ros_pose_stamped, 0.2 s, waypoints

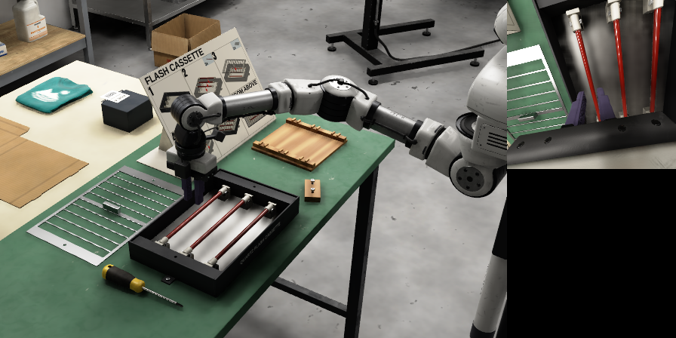R 784 338 85, 0 0 -100, -100 -6 0, 22. Base. Camera -103 1334 1020, 49 -68 -54, -81 -58 0
pose: {position: {x: 0.7842, y: 0.3383, z: 0.0852}, orientation: {x: 0.728, y: -0.685, z: -0.001, w: 0.001}}
gripper: {position: 0.0216}
base: {forward: 0.0000, left: 0.0000, turn_left: 0.000}

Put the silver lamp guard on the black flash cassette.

pose: {position: {x: 0.7843, y: 0.3385, z: 0.0849}, orientation: {x: 0.729, y: -0.685, z: -0.005, w: 0.000}}
base: {forward: 0.0031, left: 0.0075, turn_left: 0.000}
